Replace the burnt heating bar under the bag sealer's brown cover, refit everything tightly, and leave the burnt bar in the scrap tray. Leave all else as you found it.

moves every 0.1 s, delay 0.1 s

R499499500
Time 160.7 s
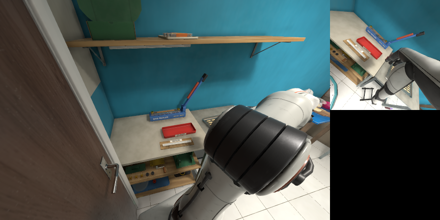C536 R593614361500600500461500592136t521485675i530648677m506649678r482650673l460647646e526532277

Ri499500500m500497500
Ri497500500m500473498r500485502l500497502
Ri494500500m501437479r501441491l502469509
Ri493500499m502423446r502416458l509424494
Rm503444439r503428424l511413455
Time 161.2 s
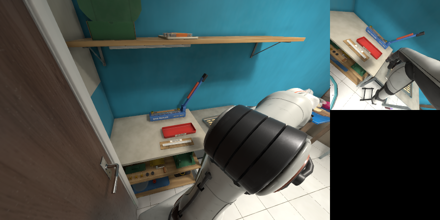C536 R593614361500600500461500592119t521485675i525648677m506601667r483609671l461627653e526532277

Rm502476456r501467433l506445432
Rm501495483r501494464l502484451
Rm500498491l501501481
Ri499501500m500500493r501500497l501501494
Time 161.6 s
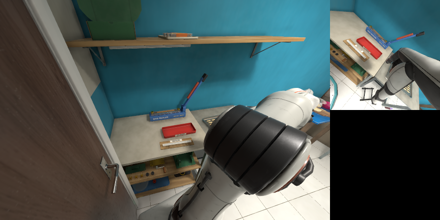C536 R593613361500600500461500592097t521484675i522643678m509562612r485557596l469554592e526532277

R494500504t500506501i499496500l501501494
R485500511t500511501i500490500l500501496
R474500520t500513501i500488500
R465499527500501500500t500513500i500489500
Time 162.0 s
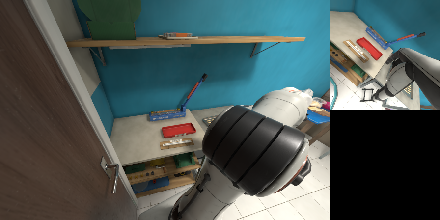C536 R589614365500600499461501592085t522493676i521635678m509562606r486557593l470555585e525532277

R460499531t500513500i500488500
R457499533501501500500t500513500i500488500
R455500534501502500500t500513500i500489500
R456499534t500512500i500488500
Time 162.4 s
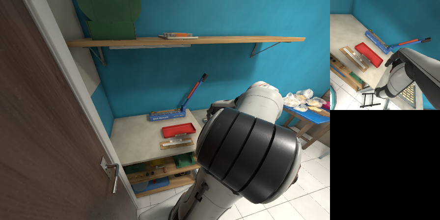C536 R572614379500600498463502593061t522509677i521620678m509562605r486557593l469555585e522532276

R455499535t500511500i500488500
R456499535502501501500t500510500i500488500
R456499535502502501500t500510500i500488500
R456499534t500509500i500490500
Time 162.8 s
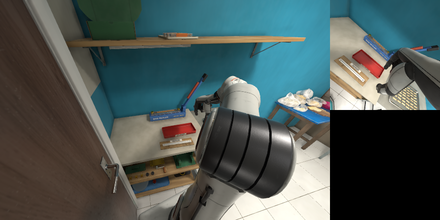C536 R554614394500600498464502593040t522522677i522606678m509562605r486557593l469555585e522532277

R455499534502501500500t500510500i500494500
R457499534502501500500t500499500
R456499535502501501500t500510498i501486497m500500498r500500498l501500498
R456500534t500501500i500498500m500500501r500500501l501500500
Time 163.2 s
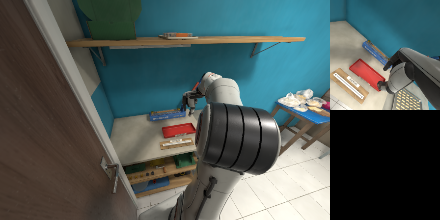C536 R537614408501600498466502594028t522531677i522599678m509562605r486557593l469555585e522532282

R455500535502501501500t500504500i499501500m500500501r500500501
R457500534501502500500t500501500i499502500m500500501
R456499534t501516497i502485496m500500497r500501497l500501497
R456499535502501501500t500501500i500502500m500500499r500501500l500500499
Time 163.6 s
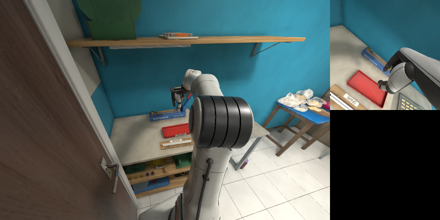C536 R518614423501600498467502595023t521534676i522596678m509562606r486557594l470555585e522534293

R457499535502501501500t500504500i500498500m500500499r500500499l500500499
R457500534502501501500t499493502i498510502m500500502r500500502l500499502
R457500534502501501500i499505501
R457499534501502501500r500500501
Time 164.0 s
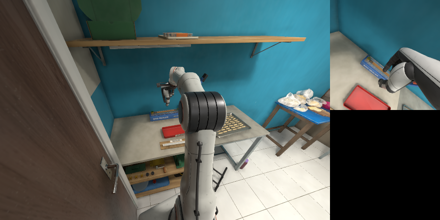C536 R497614441501600499469501595018t521538676i522594677m509562605r486557593l469555584e518539307

R457499534
R456499534502501500500
R458499533502501500500
R460499532
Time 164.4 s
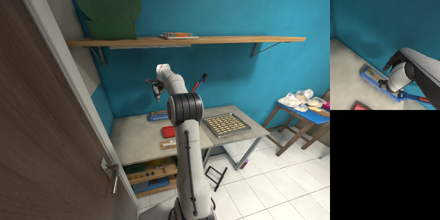C536 R481614454501600498471502596022t521536677i522597678m509562605r486557594l469555585e511548322

R466500527502501501500
R474500521
R485498513
R495499505
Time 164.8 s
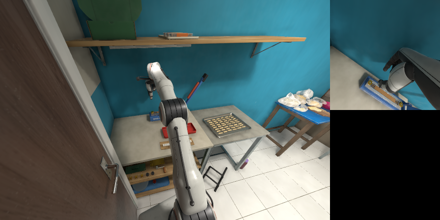C536 R465614467501600499472501596022t521536677i522597678m509562605r486557594l469555585e504561336

hold
R501498499
hold
R501501499
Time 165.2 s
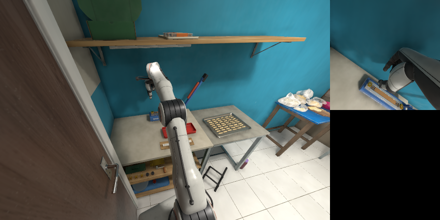C536 R464614468500600500472500596022t521536677i522597678m509562605r486557594l469555585e503563337

R501507499e499510502
R501514499e499519502
R500521499e499524502
R500524499e499523501
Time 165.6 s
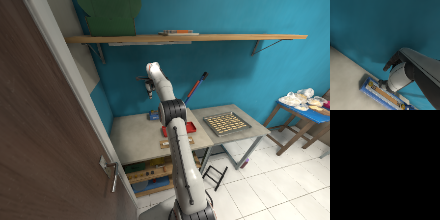C536 R464614468500600500472500596022t521536677i522597678m509562605r486557594l469555585e503561337

R500527499e500523501
R501525499e500522501
R501521499e500522501
R501519499e500522501
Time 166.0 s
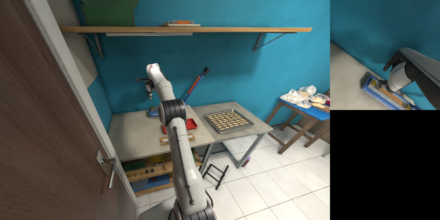C536 R464616468500600500472500596022t521536677i522597678m509562605r486557594l469555585e503561337

R500519499e499523501
R500519499e499523502
R500520499e499523501
R501518499e499523502
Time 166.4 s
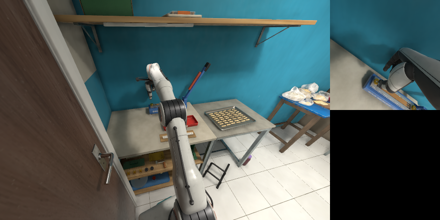C536 R464615468500600500472500596022t521536677i522597678m509562605r486557594l469555585e503561337

R501512499e499521502
hold
hold
hold
